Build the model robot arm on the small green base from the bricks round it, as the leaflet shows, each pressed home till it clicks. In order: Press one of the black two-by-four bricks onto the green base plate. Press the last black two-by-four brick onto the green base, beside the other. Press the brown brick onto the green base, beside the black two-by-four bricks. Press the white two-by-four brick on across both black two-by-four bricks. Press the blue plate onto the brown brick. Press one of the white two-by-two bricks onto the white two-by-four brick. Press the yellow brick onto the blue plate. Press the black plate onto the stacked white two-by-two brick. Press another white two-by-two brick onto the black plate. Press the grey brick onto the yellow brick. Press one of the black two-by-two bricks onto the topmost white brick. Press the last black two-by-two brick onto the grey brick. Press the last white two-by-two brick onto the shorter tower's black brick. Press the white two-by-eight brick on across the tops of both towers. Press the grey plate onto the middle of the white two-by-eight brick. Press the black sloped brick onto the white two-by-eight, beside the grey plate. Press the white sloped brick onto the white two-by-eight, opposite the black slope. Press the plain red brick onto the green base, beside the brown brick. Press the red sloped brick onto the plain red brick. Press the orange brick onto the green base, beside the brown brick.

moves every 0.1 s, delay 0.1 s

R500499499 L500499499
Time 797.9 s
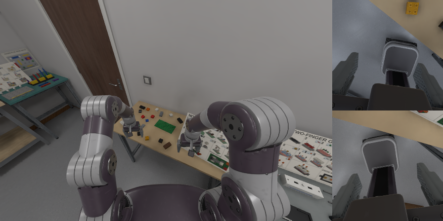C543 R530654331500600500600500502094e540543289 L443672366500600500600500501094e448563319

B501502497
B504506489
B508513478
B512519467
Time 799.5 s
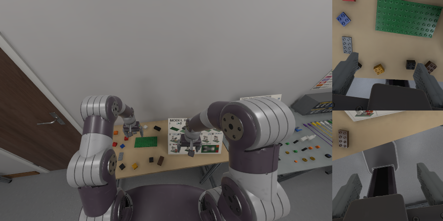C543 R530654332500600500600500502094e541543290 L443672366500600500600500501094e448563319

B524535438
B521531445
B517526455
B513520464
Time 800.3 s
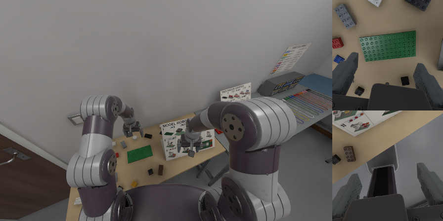C543 R530654331500600500600500502094e541542288 L443672366500600500600500501094e448562318

hold
hold
hold
hold
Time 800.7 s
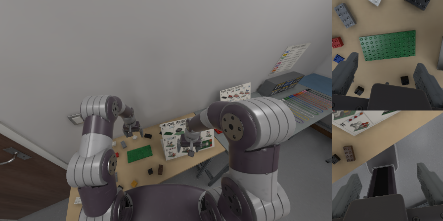C543 R530654332500600500600500502094e540543289 L443672366500600500600500501094e447563319

hold
hold
L505505507500501500487
L510512517500503500500
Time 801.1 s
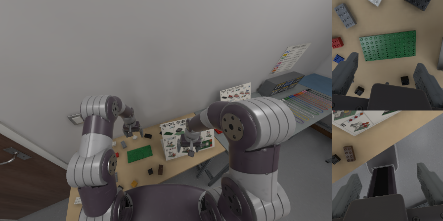C543 R530654332500600500600500502094e540543289 L443672368500600500600500501085e448564320

L515520527500505500500
L518526533501506500500
L519531535501507500500
L519534535501507500500
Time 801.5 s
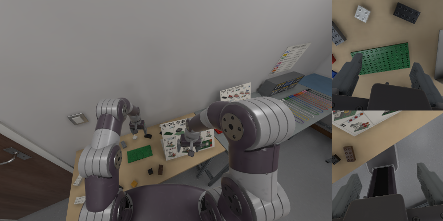C543 R530654331500600500600500502094e540543289 L449681378499600499600501494081e450573327

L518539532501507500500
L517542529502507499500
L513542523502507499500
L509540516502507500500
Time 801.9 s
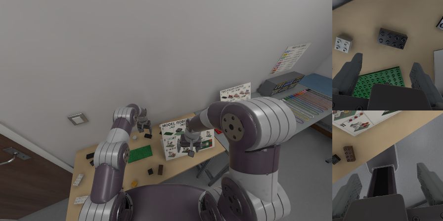C543 R530654331500600500600500502094e540542289 L457700392500600499598500483081e455598339

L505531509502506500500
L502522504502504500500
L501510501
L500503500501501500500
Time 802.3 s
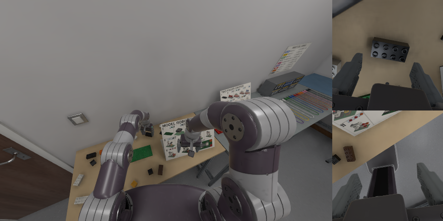C543 R530654331500600500600500502094e540542289 L458711395499600500597501477081e456608341

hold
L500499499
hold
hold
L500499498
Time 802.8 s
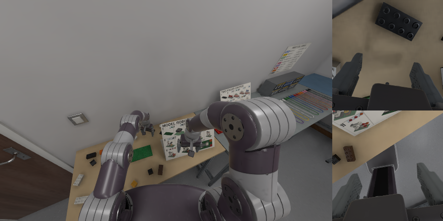C543 R530654331500600500600500502094e540542289 L458711395500600500597501476081e456608341

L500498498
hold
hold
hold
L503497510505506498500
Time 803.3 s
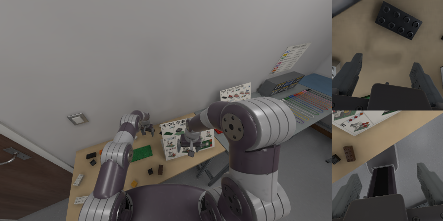C543 R530654331500600500600500502094e540542289 L458710395500600500597501476081e456608341

L507496521511511496500
L510495530513513495500
L511496533513514495500
L509498528511512496500
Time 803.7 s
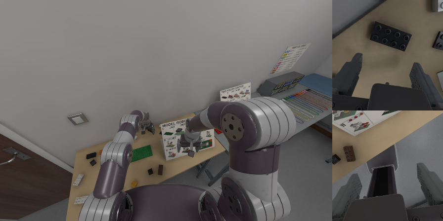C543 R530654331500600500600500502094e540542289 L461709405506599514592500462081e456610341

L506500519509509496500
L503500510506505497500
hold
hold
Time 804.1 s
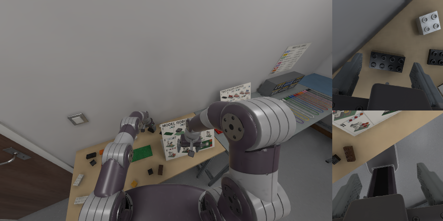C543 R530654331500600500600500502094e540542289 L463710411512597523588500452081e455613341

hold
L501505499
L502511500500499501500
L502514500
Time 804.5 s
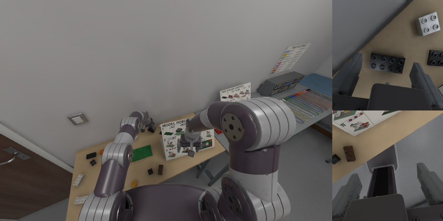C543 R530654331500600500600500502094e540542289 L463711412512597523588500452081e455615342

L501513499
L500509498
L499504499
hold
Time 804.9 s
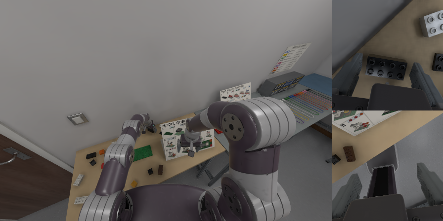C543 R530654331500600500600500502094e540542289 L464716412511597523588501452081e455620342

hold
hold
L501499499500500500474
hold
hold
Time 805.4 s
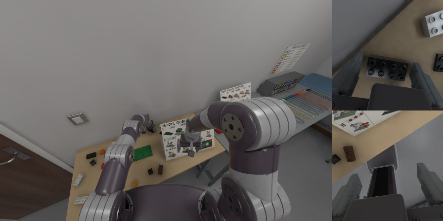C543 R530654331500600500600500502094e540542289 L464716412511597523588501452062e455620342

hold
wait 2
L499488497501500500490
L497479493500499500500
L491476483495496502500
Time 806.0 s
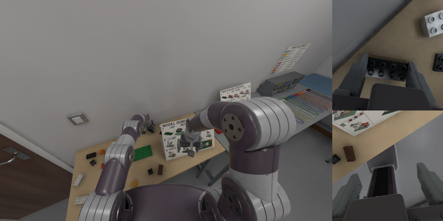C543 R530654331500600500600500502094e540542289 L463714411511596524588501453063e455614341

L486480472491492504500
L482484466489489505500
L481489463488488505500
L481493462487488504500
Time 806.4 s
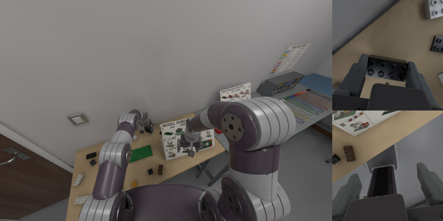C543 R530654331500600500600500502094e540542289 L458706401504599514593501463062e454602340

L481495461488488504500
L480496462492487502500
L481497463496486501500
L481498464498485500500
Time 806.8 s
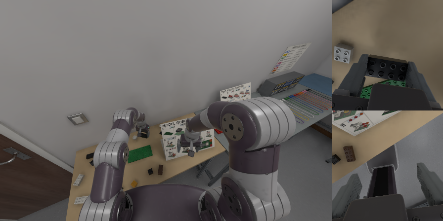C543 R530654331500600500600500502094e540542289 L450705385500600501598500481062e450594337

L481499464499485500500
L482500465500485500500
L482501465500486500500
L482502466504487501500
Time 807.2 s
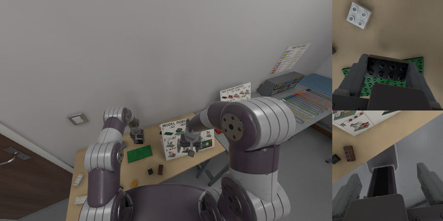C543 R530654331500600500600500502094e540542289 L442705371500600501600500502062e445587333

L482504468508488502500
L484505473510489502500
L486505478509491502500
L490506484509492502500
